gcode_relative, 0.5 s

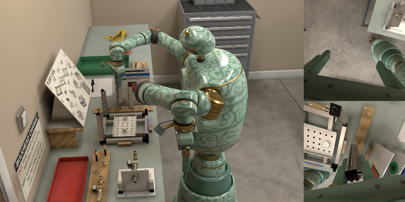R 490 -304 205, 2 -1 -100, 47 -88 2, 27. L 228 579 386, 0 0 -100, 0 -100 0, 110. Base. Camera 361 1513 1187, -3 -85 -52, -100 5 -3

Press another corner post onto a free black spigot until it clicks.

T1 G91 G1 X-102.5 Y44.0 Z-0.3 A-0.4 B0.5 C42.3 S16.3
